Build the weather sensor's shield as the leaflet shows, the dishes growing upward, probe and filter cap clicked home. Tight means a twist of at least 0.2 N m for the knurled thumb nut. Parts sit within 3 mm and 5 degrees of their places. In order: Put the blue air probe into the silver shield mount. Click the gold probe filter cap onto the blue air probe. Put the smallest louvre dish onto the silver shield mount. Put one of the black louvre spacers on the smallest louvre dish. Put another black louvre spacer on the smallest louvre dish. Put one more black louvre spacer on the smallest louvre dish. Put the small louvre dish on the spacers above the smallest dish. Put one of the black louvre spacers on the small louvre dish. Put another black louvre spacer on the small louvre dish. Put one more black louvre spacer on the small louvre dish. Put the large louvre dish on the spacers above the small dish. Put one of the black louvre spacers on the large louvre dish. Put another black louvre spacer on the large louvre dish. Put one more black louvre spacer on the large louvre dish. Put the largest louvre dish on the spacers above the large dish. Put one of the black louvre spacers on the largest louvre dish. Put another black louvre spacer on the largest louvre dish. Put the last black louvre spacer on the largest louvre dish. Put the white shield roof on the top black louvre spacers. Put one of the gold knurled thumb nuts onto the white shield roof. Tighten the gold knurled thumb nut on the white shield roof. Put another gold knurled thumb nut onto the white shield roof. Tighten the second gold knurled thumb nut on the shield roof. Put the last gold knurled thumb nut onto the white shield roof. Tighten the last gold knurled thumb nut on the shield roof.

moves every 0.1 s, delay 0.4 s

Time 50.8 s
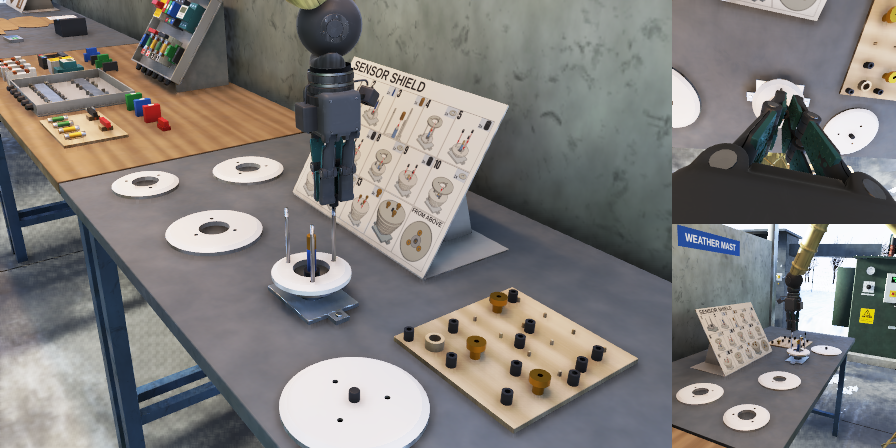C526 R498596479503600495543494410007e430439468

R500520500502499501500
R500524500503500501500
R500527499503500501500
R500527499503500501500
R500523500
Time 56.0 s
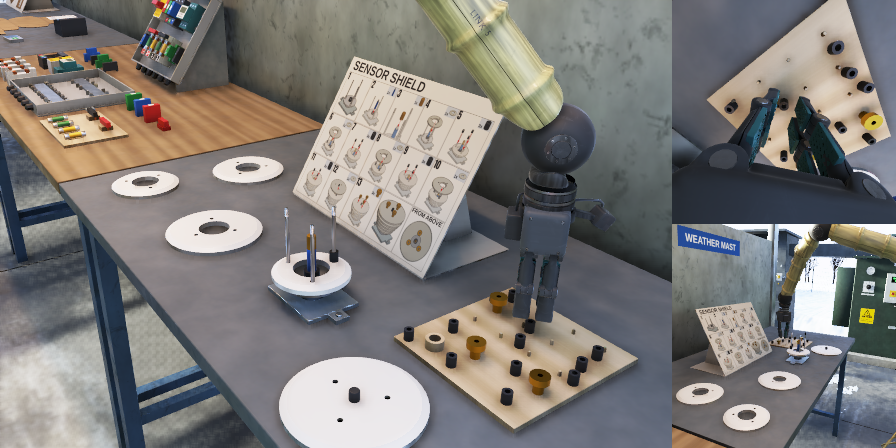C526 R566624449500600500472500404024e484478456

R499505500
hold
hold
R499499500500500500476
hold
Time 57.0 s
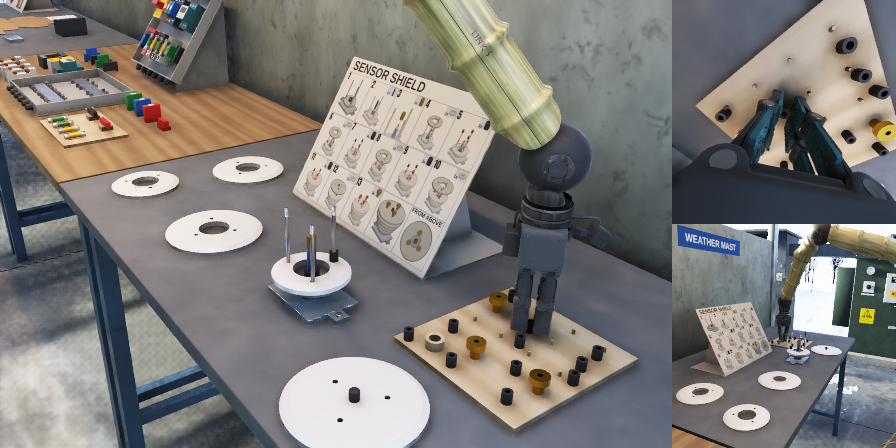C526 R566630449500600500472500404007e486482456

R499487500500501500500
R494479501500502500500
R487474502500504500500e485480507
R475470505500509500500
R462471508499515501500
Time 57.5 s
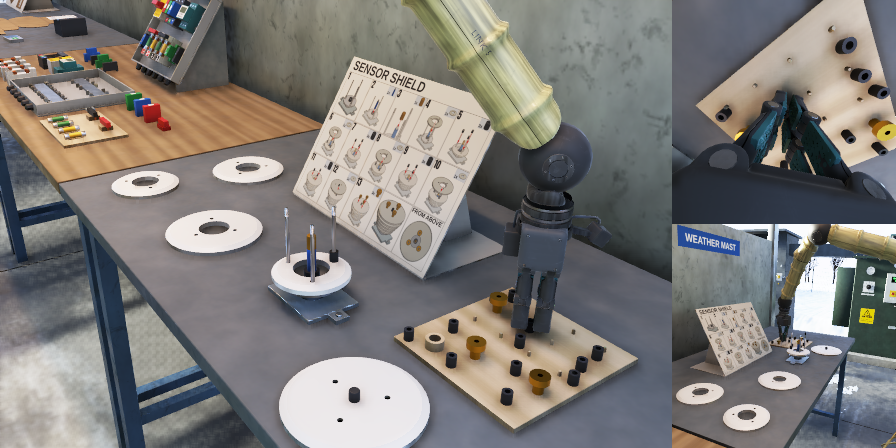C526 R566628449500600500472500404007e485480455

R453472510499519501500
R448474510499521501500e455475523
R445476510499521502500
R444477511498521502500
R444477512498522502500
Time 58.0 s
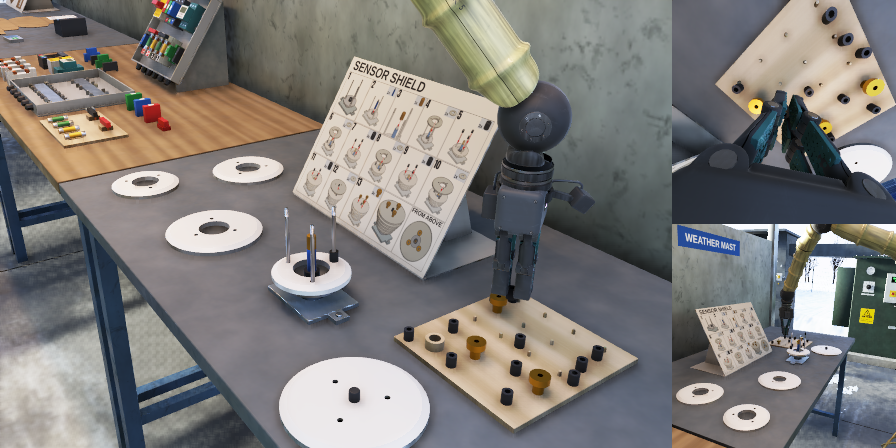C526 R554614452500600500455500410007e471465462

R445476512499522502500e445482518
R444477511499522502500
R445478511499522502500e455472501
R447479510499521502500e470461486
R451483509499519502500e479460480
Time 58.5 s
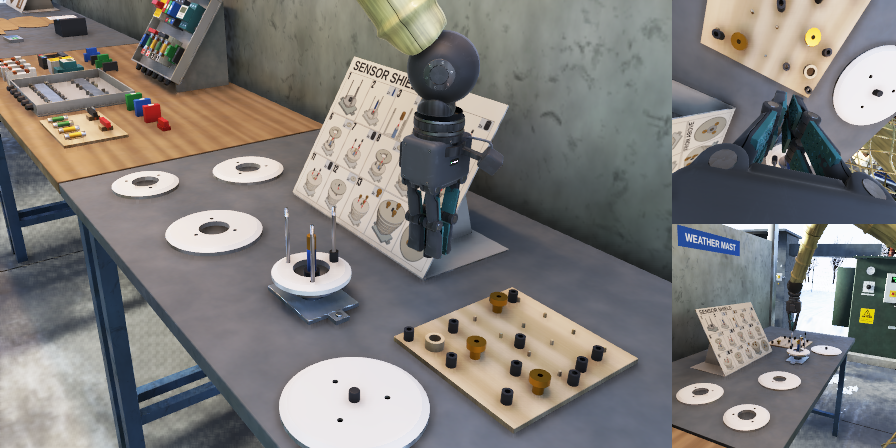C526 R524601457498600498424498435007e443452472

R461493508499515501500e489472483
R472502507500511501500e498485489
R484508505500507501500e504496496
R493511502500503501500e507502500
R497509500e507504501
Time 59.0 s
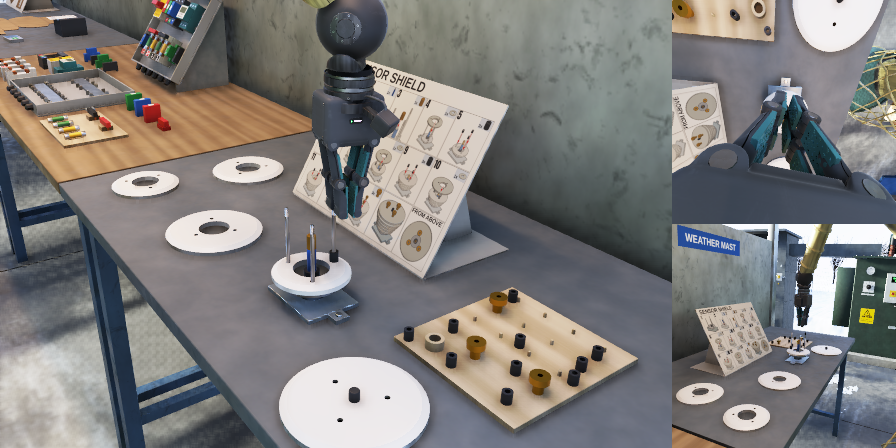C526 R497591462496600498405496468007e427436467

R499505500e504503500
hold
hold
hold
hold
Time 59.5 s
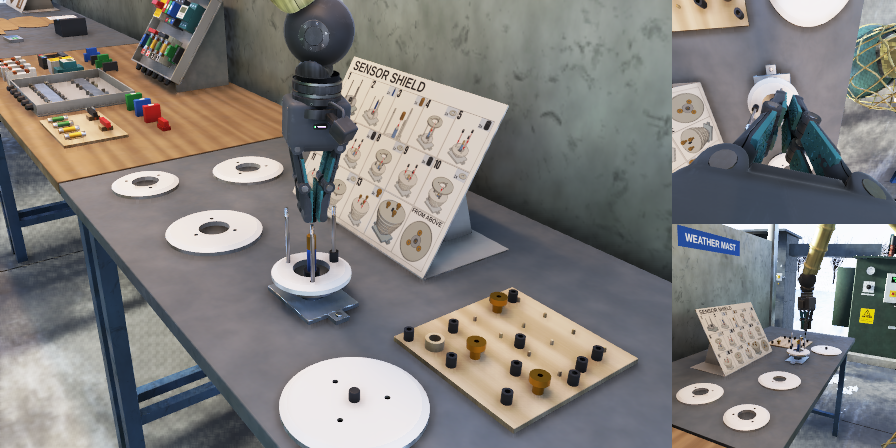C526 R490595463495600498403495476007e429436466

R500501500
R500503500
R500505500
R501506500
R501509500
R500513500
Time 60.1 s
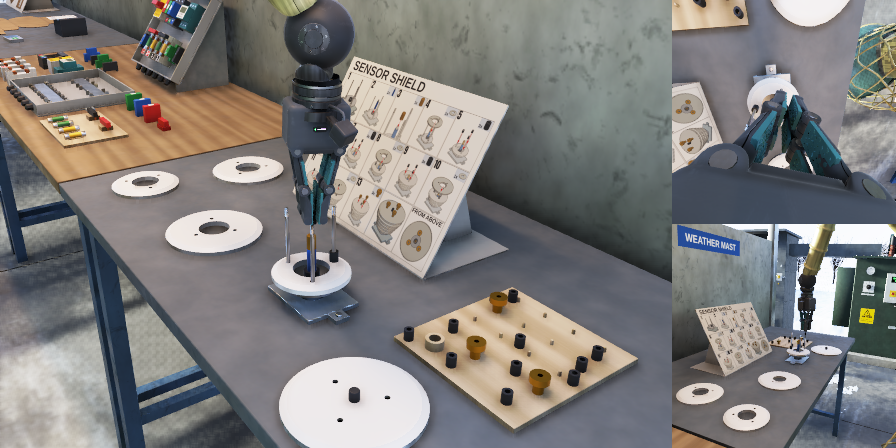C526 R491596463495600498403495476007e429436466

R500517500500500499500
R500519500501500498500
R499523500501500497500
R499527500501501497500
R499527500501500498500e522514500
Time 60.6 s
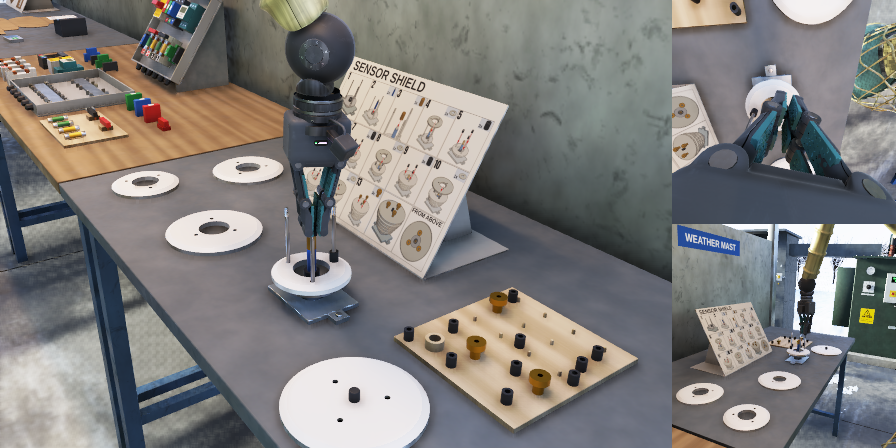C526 R491602463496600498403495476007e434439467

R499523500500500498500e520513500
R499516500e516509499
R499510500e511506498
R499506500e507504498
R499503500e504502499
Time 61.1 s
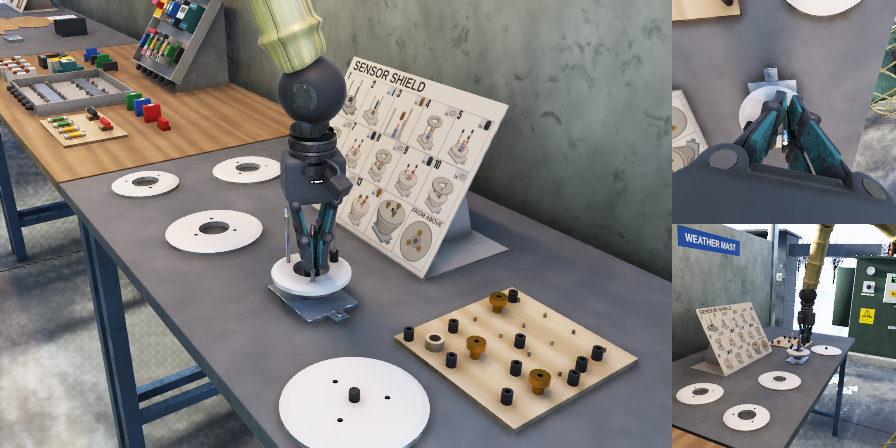C526 R490615463500600499403500476007e445446467

Re502501500
Re501500500
Re500500500
Re500500500
Re500500500
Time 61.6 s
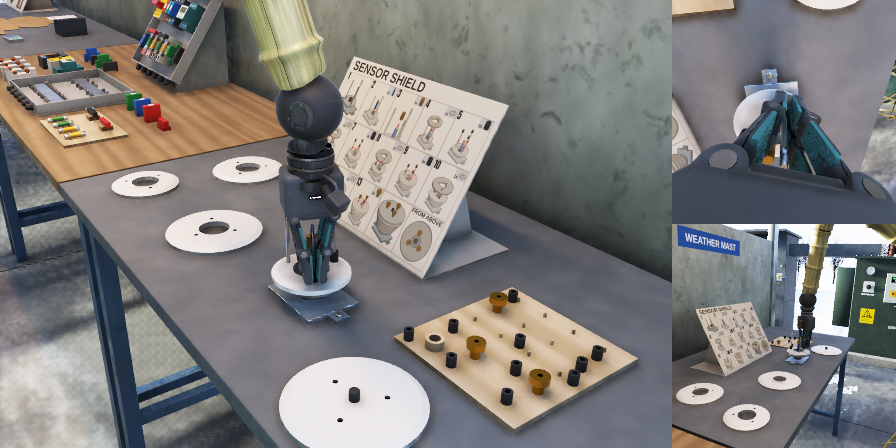C526 R490619463500600499403500477007e448448467

Re500500500
R500500500500500500510
hold
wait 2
R499498500
R499493500
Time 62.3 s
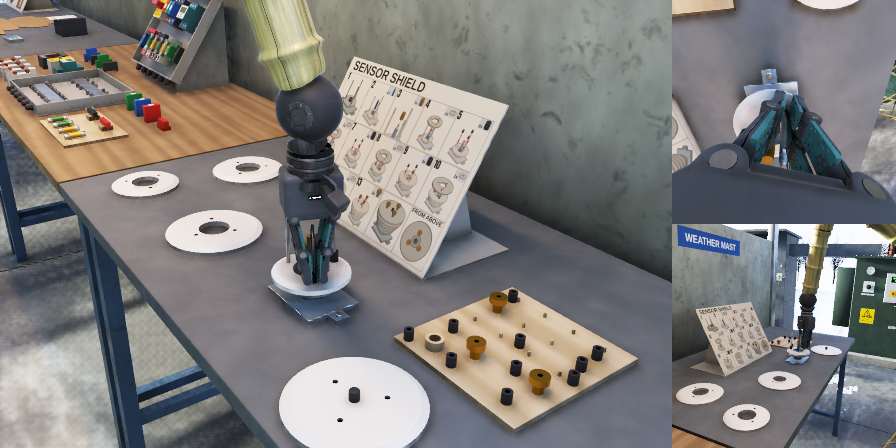C526 R490619463500600500403500477017e448448467

R500487500
R500474500
R499462500
R500457500
R502460499500499500507
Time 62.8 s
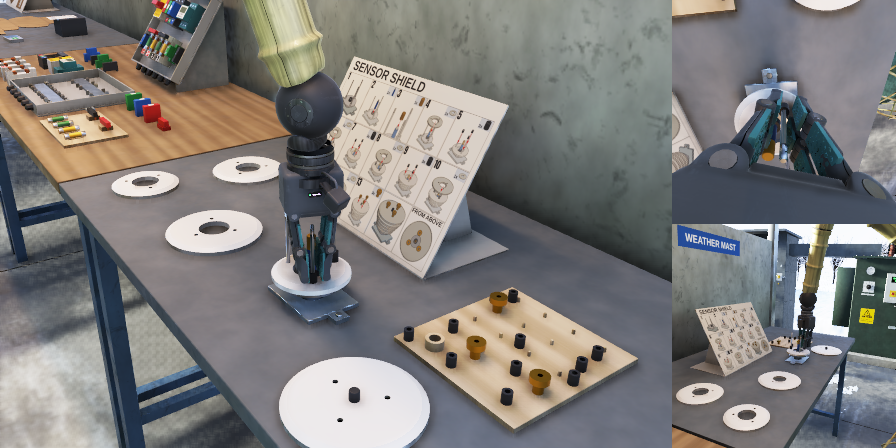C526 R490616463500600500403500477017e446446467

R513471496500498500500
R525483492500496500500e503496495
R539497488500494501500
R548507485500492500500
R555513482500491500500
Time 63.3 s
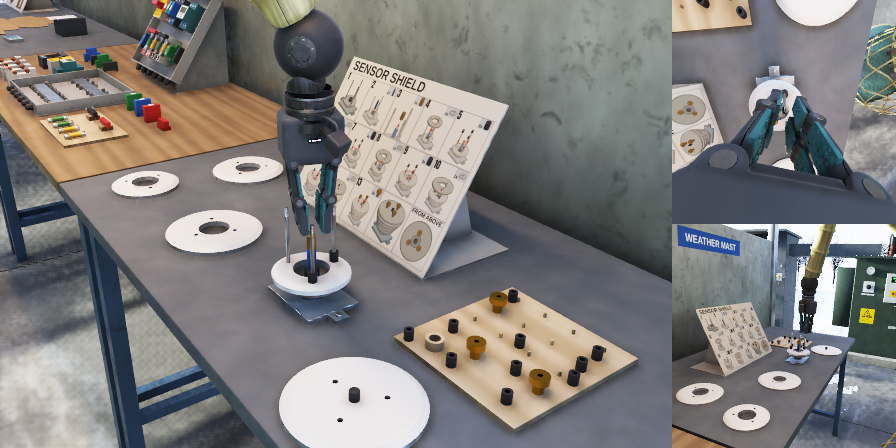C526 R492596462501600500403501475024e433434464

R557515481500491500500
R558516481500491499500
R557516481500491499500e544524488
R557515482500491499500
R558515482500491499500
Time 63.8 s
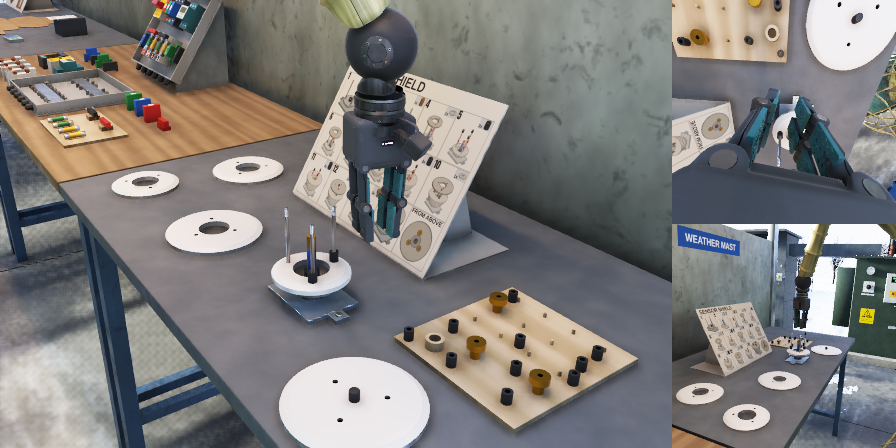C526 R518599454499600500408500462024e453440458

R558516481500491499500
R557516481500491499500
R557516482501491499500
R557516482501491499500
R553518483500491499500e532535481
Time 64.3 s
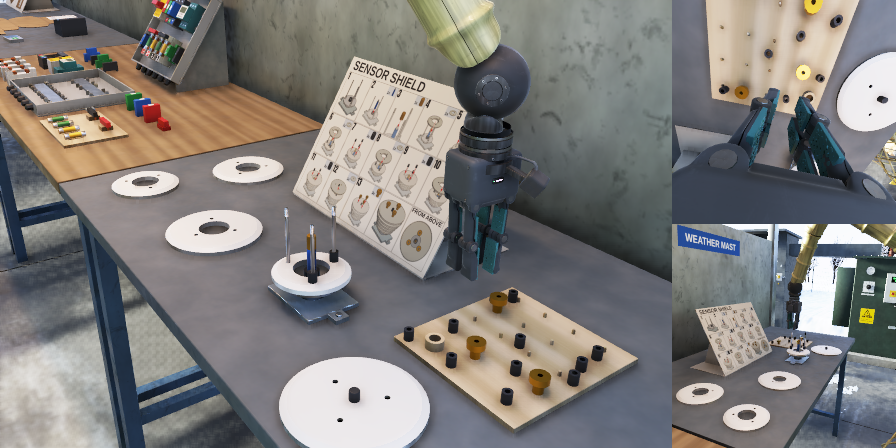C526 R550608444500600499416499446024e477455451

R545520486500492499500e527536485
R531520491501495499500
R518517495501497499500
R508512498
R502506500
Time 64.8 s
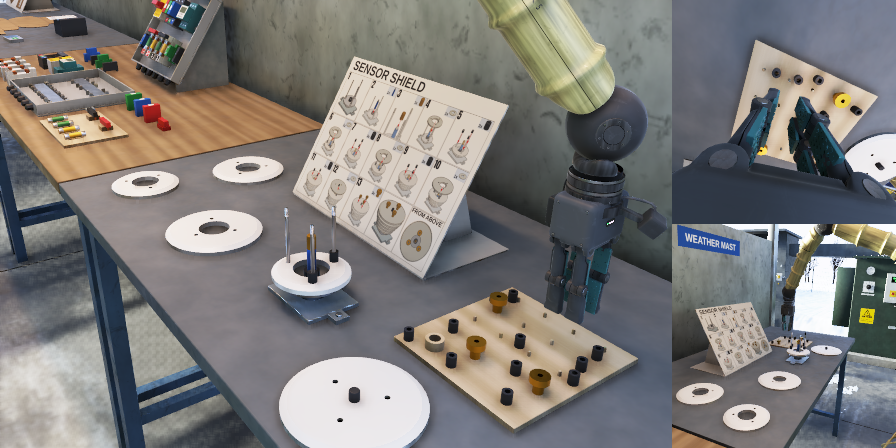C526 R579618435499600499426499433024e496473440

R499502501500500499500
hold
hold
R499504501
R499509501
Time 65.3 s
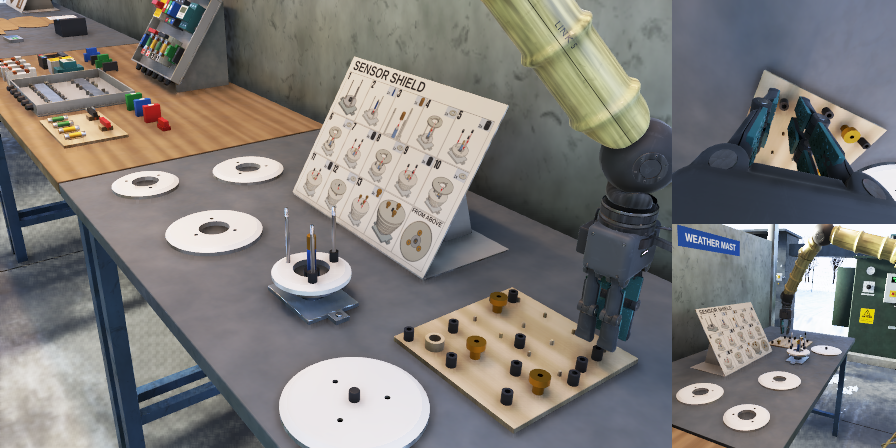C526 R585624433500600500427500431024e500480437

R499512500
R499511500
R499508500
R500504500
R500501500
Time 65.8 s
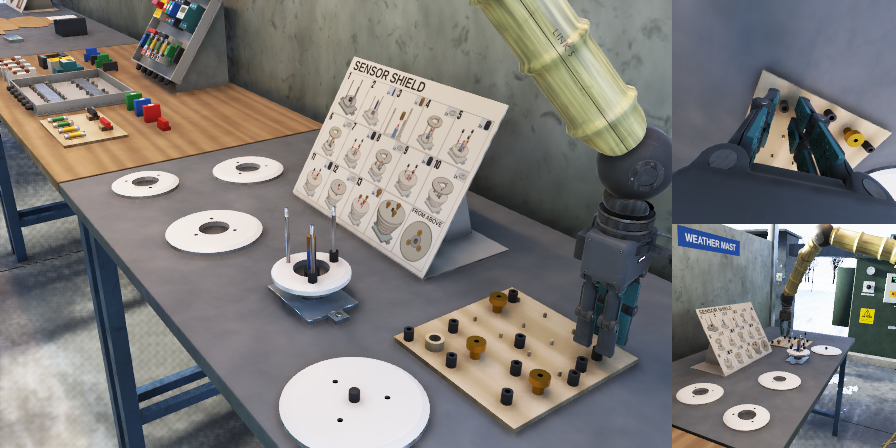C526 R584627434500600500427500431024e501482437

hold
R499500499500500500476
hold
R499499500
hold
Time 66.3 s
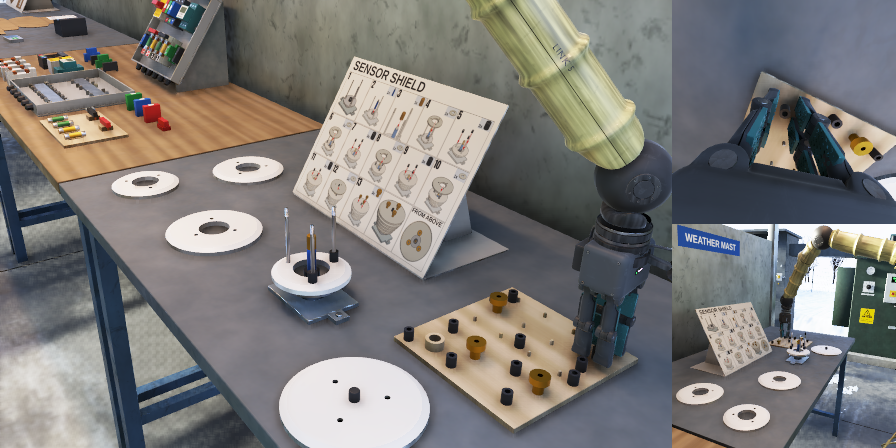C526 R584630434500600500428500431024e502484437

hold
hold
R499493500
R498487500
R494479503
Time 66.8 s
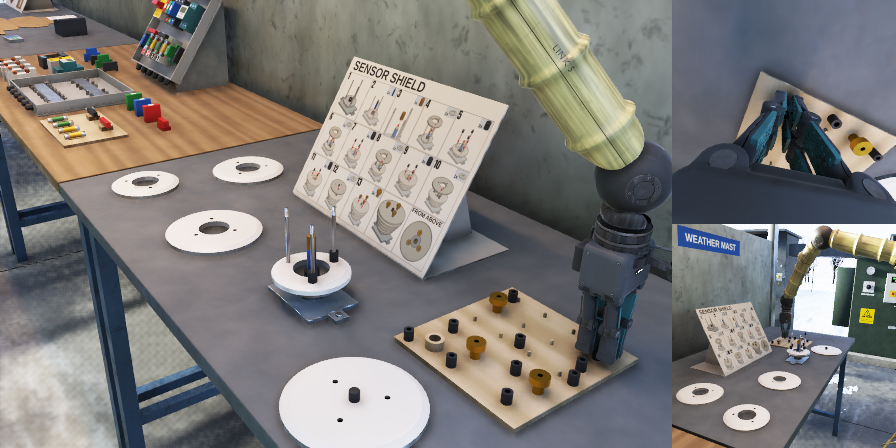C526 R584630434500600500428500431007e502484437

R487474506
R473472512499498500500
R460475518499497501500e473466518
R450477522499497501500e468466522
R446480524499497501500e466467521
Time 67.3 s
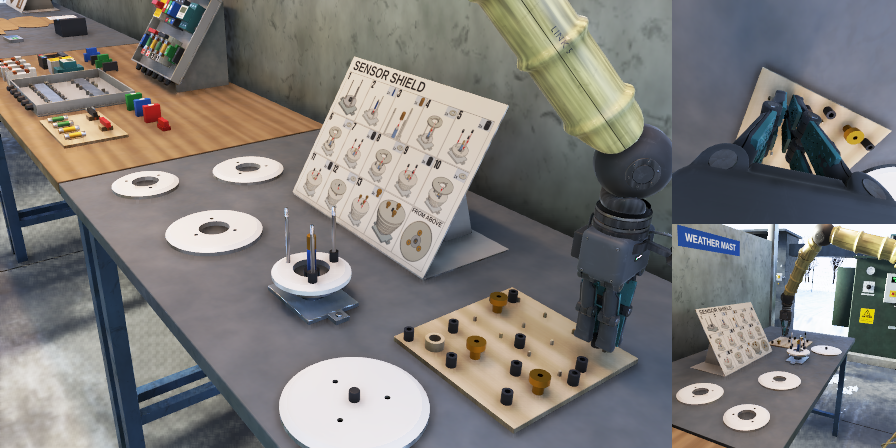C526 R582622435500600500428500431007e499477438

R443482525499497501500e464468520
R443482525499497501500e463470519
R443482525499497502500e461471518
R443482525499496502500e460474517
R443482525499496501500e458475517
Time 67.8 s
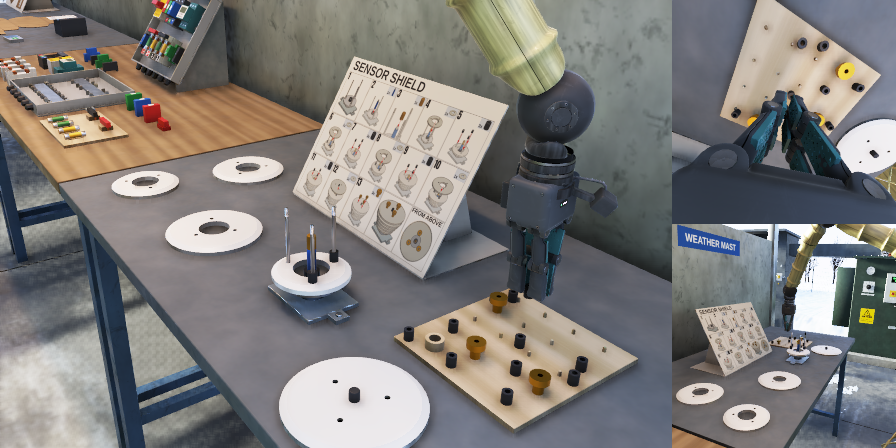C526 R556611446500600499431499427007e482458448

R443482525499497501500e457476516
R443483525499497502500e455478515
R443483525500497502500e454480513
R444483525500496501500e452480512
R444483525499496501500e450482511
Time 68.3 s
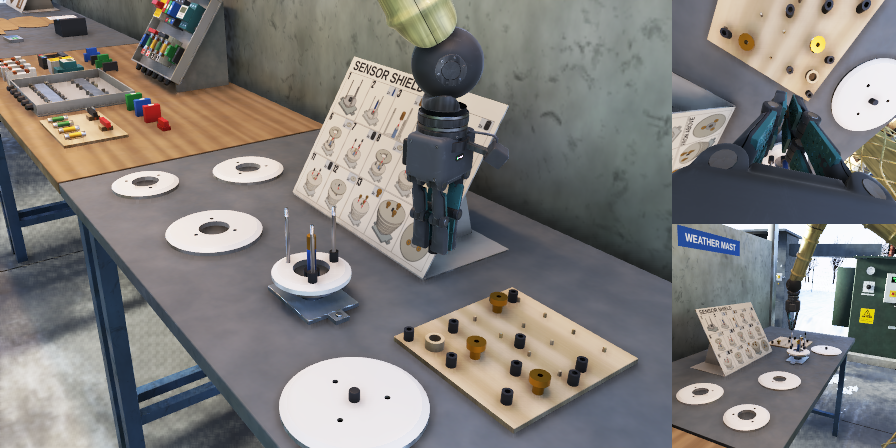C526 R526601458500600497436498423007e460443456

R444484525499497502500e450485510
R448487523499497502500
R458495519
R469504514500498501500
R482510508
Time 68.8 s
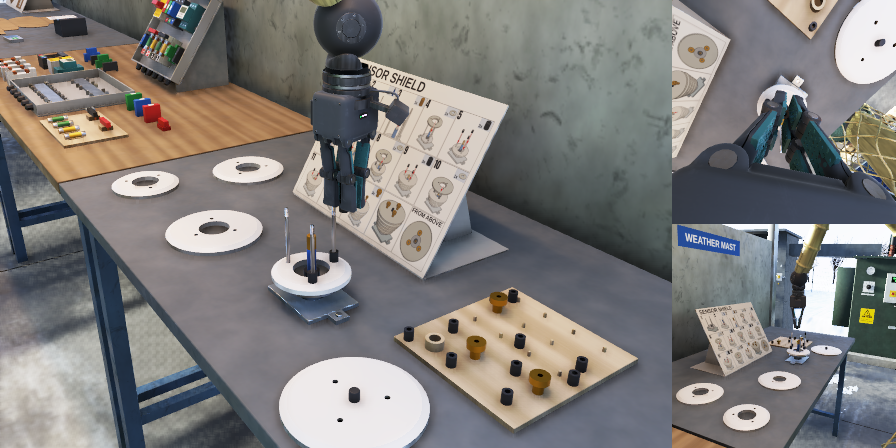C526 R495592471498600496441496419007e433432462

R493512504
R497510502
R499505501
R500501500
hold
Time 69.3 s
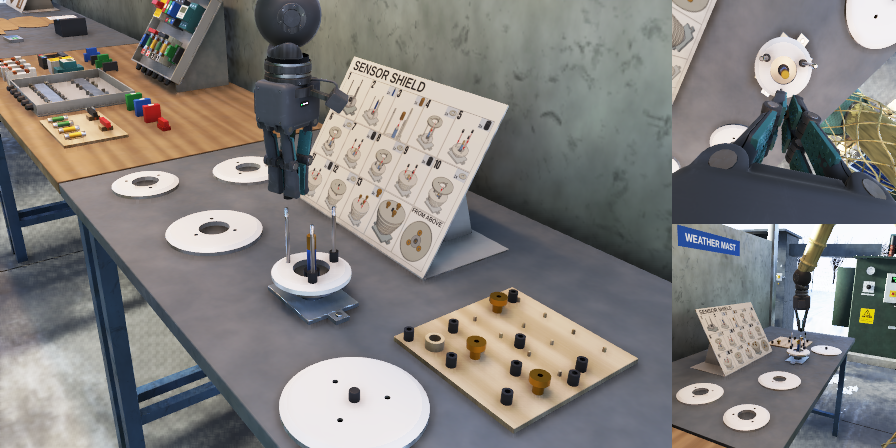C526 R481594478497600495444495418007e423432465

R500500500
hold
hold
R500501500
R500503500
R500505500
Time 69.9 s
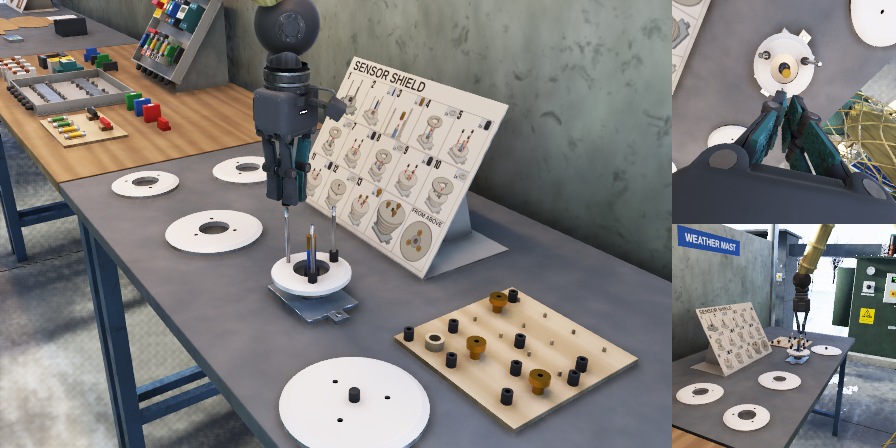C526 R481595478497600496444495418007e424433466

R500505500
R499503500
hold
hold
hold
R500501500
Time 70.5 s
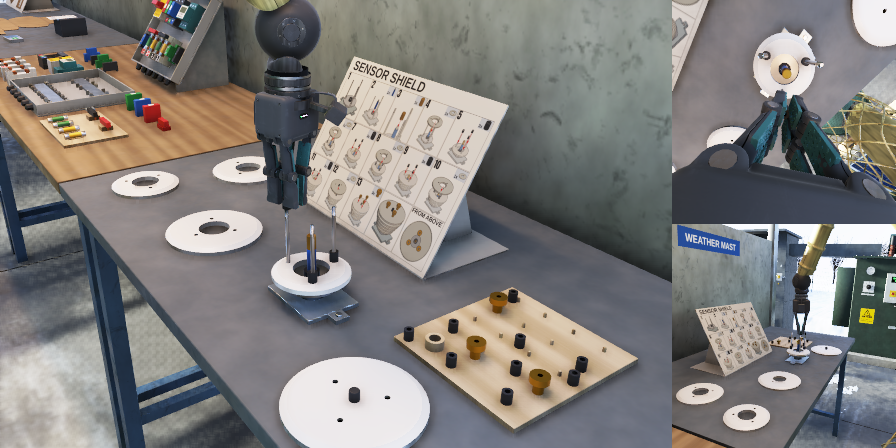C526 R481597478497600496444495418007e425434466

R500504501
R501507501
R501510501
R500514501501500499500
R500519501
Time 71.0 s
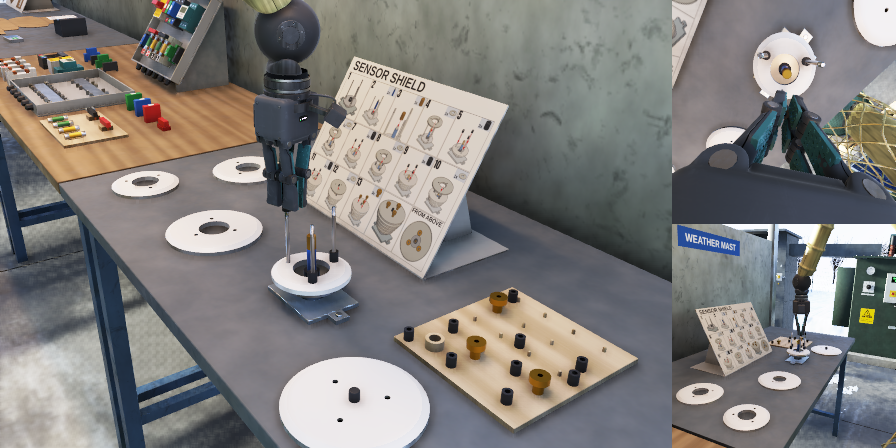C526 R481598478497600496444495418007e426435467

R500525500502500498500
R500528500503500498500
R500526500503500499500
R500523500502500499500
R499517500
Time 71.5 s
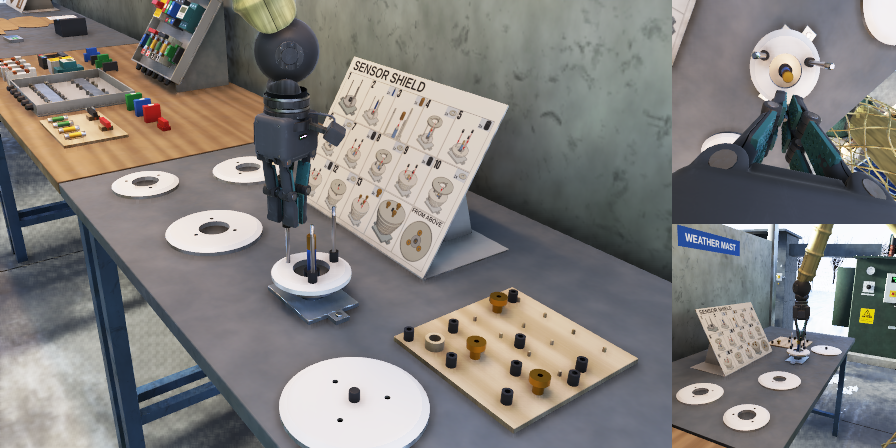C526 R480607478499600497443497418007e433439468

R499511500
R499505500
R500502500
R500501500
hold
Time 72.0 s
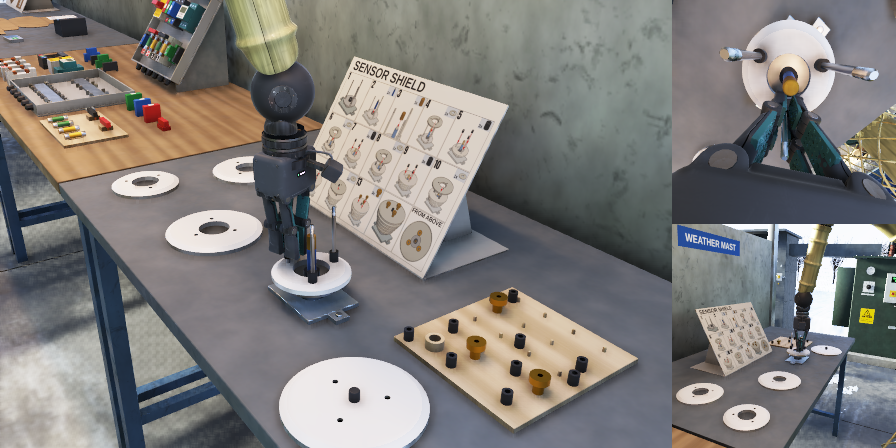C526 R480618477500600500443500418007e445445467

hold
hold
R500500500500500500510
hold
hold
hold
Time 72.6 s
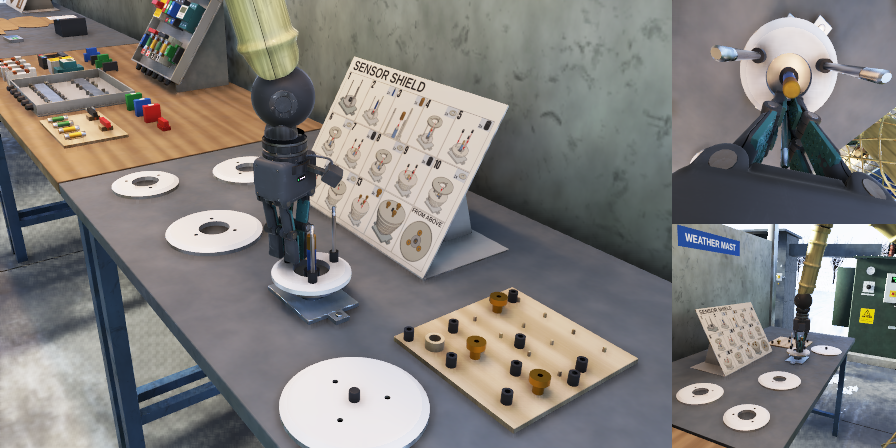C526 R480619477500600500443500418007e446446467

R499496500
R499491500
R499480500
R500466500e471477497
R499458500
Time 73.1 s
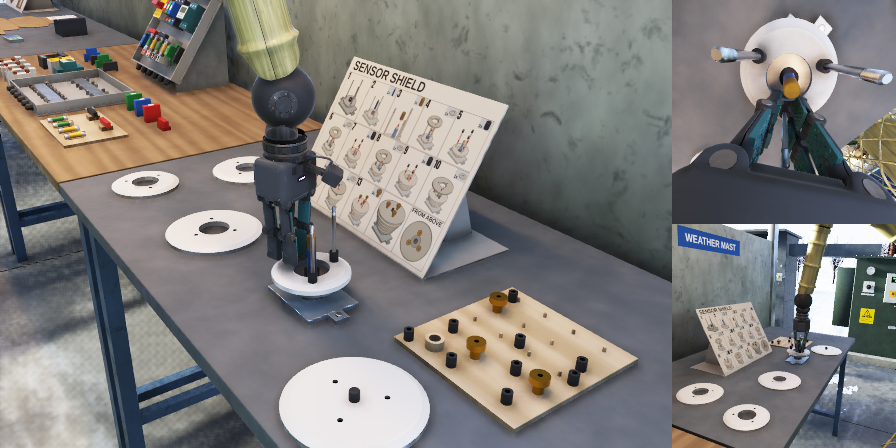C526 R480618477500600500443500418017e445446467

R498457501
R494465507500497501535
R488476516500494504500
R479488527501491506500
R470499537501488508500
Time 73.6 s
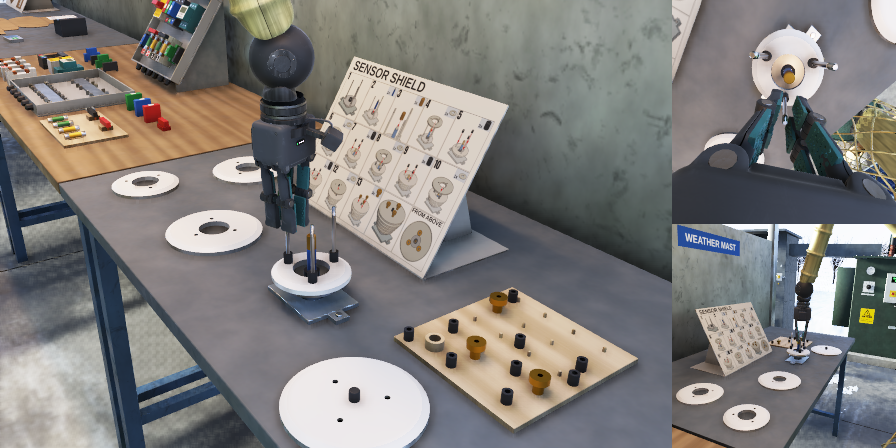C526 R480601478500600500444501417017e432434464

R465506544502486510500
R461510547502484511500
R461512548502484511500e500518514
R460512549503484511500e501520515
R460511549503484511500
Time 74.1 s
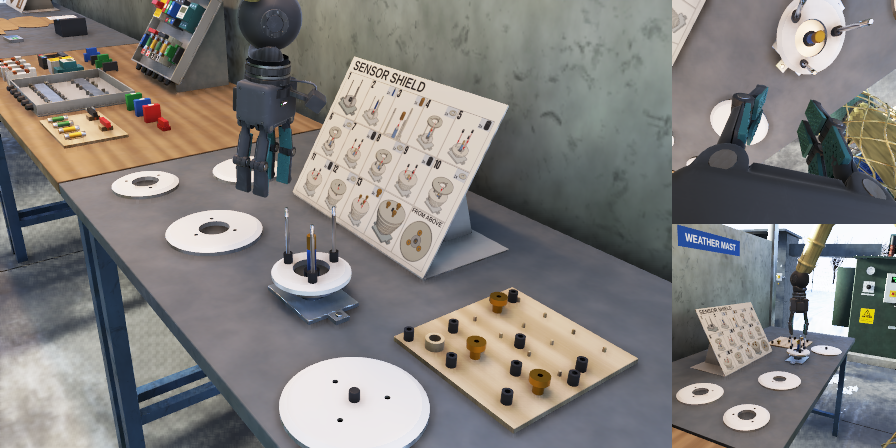C526 R467595493488599501460496409052e424432465

R460511549503484511500
R460512549503484511500e520526511
R461512549503484512500e522529511
R462511549503484512500e514534515
R461512549503484511500
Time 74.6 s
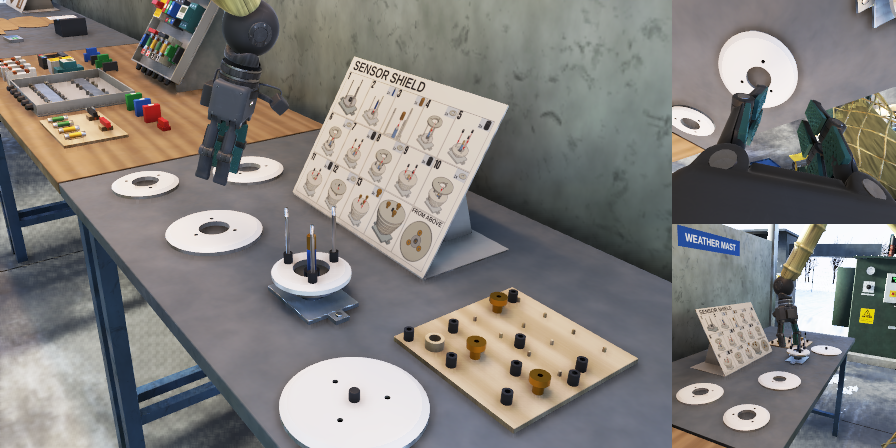C526 R446601519469595497490494401052e423443473

R460512550503484511500
R460512549503484511500
R461512548503484511500e507551518
R462513548503485511500e509557516
R467515543503487510500
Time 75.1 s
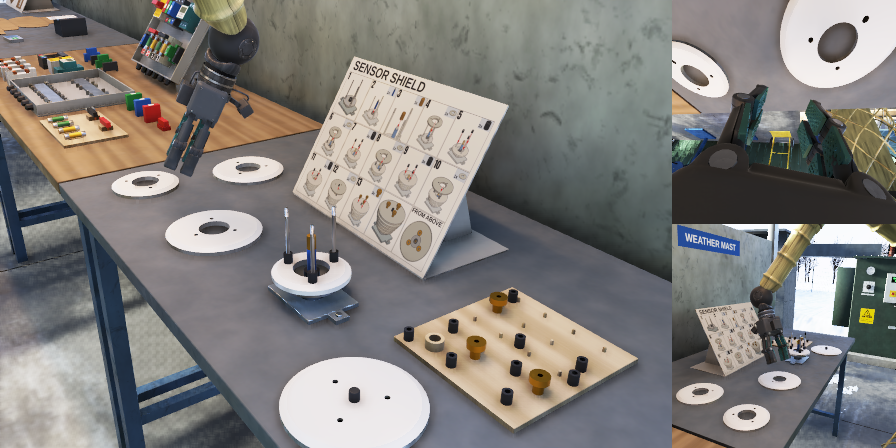C526 R424608545452587488522498402052e428462482

R473518534503489508500
R481519524502493506500
R489517513501496504500
R495513505
R498508502
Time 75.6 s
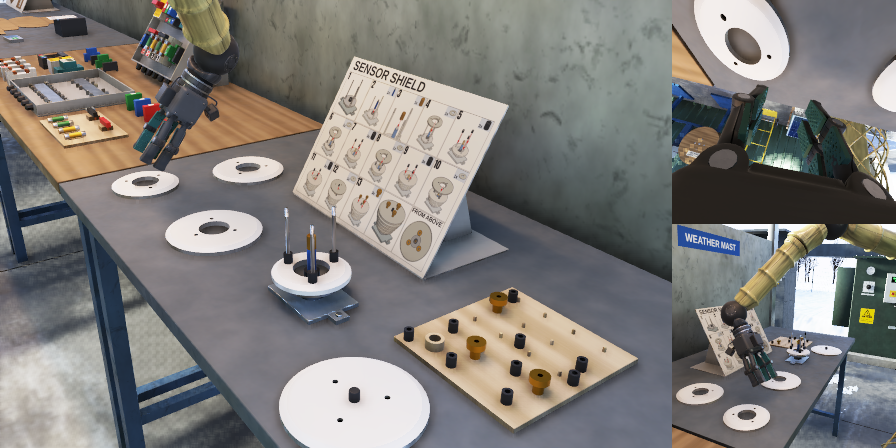C526 R405615568442578476547508412052e428491491

hold
R500501500
hold
hold
hold
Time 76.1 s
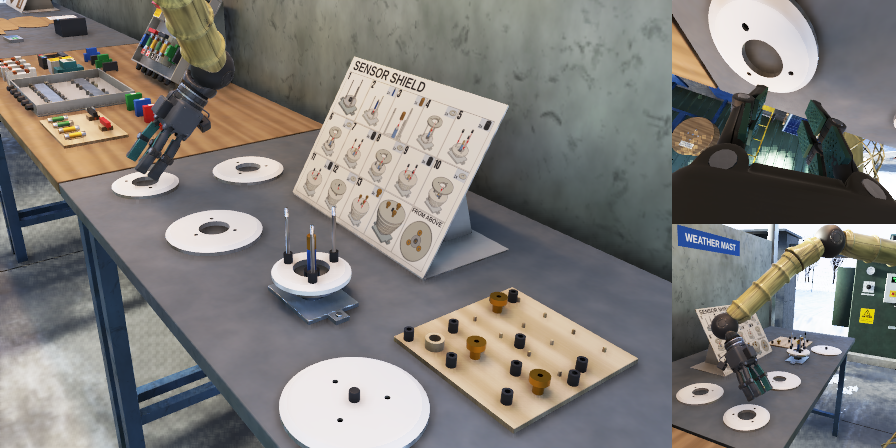C526 R401621572441576474550510414052e427502493

hold
R500504500
R500509500
R500515500
R500517500
R500516500
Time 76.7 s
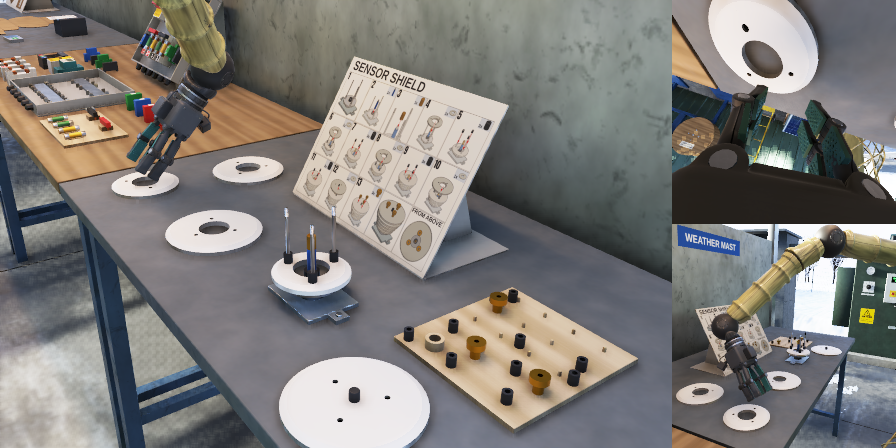C526 R402621572441576475550510414052e427502493

R500513500
R500508500
hold
R500501500
R500500500501500500477
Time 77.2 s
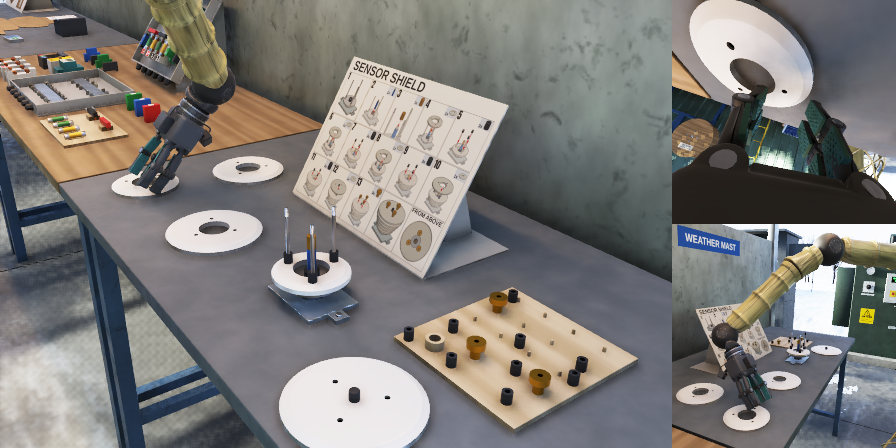C526 R402629572441576474550510414052e427510493

hold
hold
hold
hold
hold
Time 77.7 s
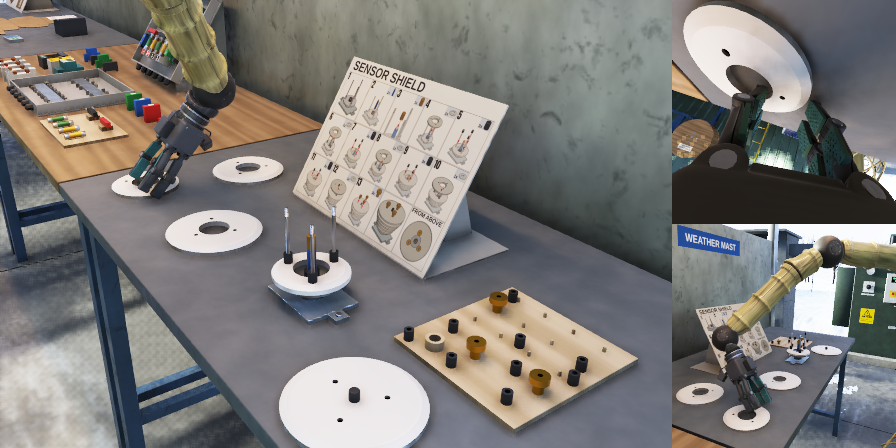C526 R402630572440576475550511414039e427511493

R500495500
R500490499
R502482498500501500500
R506477495
R516473487500502500500
R525474477500504500500
R534475470500505500500
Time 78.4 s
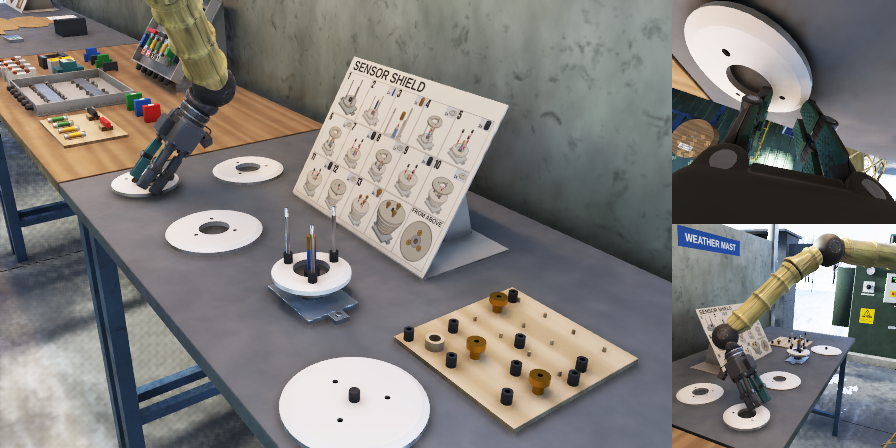C526 R402628572440576475550511414038e428506493

R539477466499506501500
R542479464499506501500
R543481463499506500500e528464478
R543481462499506500500e526466477
R542481462500506500500
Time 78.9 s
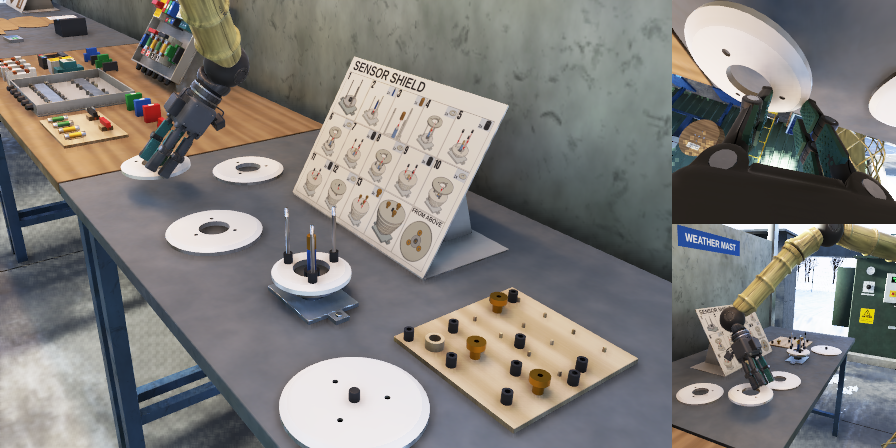C526 R414615561439577480544511411038e439484486

R543481463500506500500
R543481463499506500500
R543481463499506500500
R542481463500506500500
R542481463500506500500
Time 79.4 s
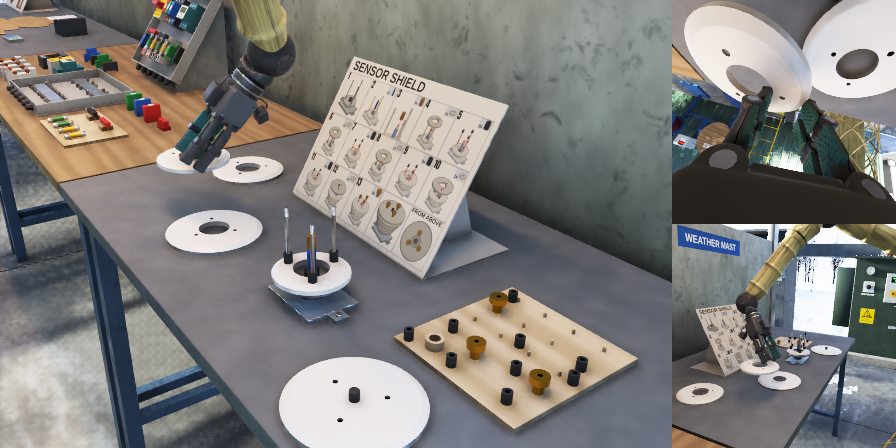C526 R437604541437576488532511406038e456466472

R542481463499506500500
R542481463499506500500e519479470
R541481464500505500500e518481470
R539484466500505500500
R536489469499505500500
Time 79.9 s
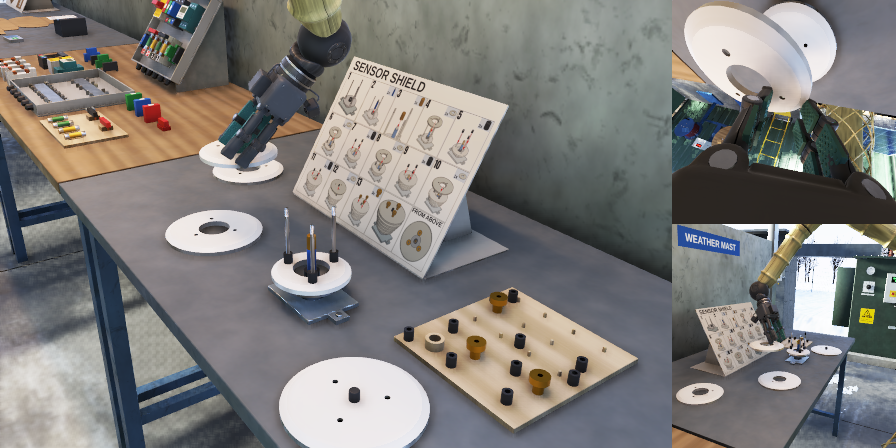C526 R461594522436576495520511403038e470453455

R528497476499504500500
R518503485
R508505493500501499500
R502504497
R500502499
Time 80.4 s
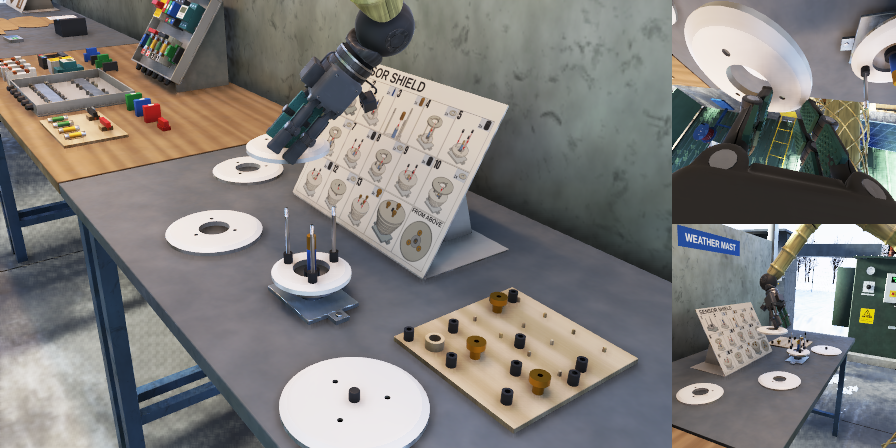C526 R482586503435576502510511401038e480446441

hold
hold
hold
hold
R500499495
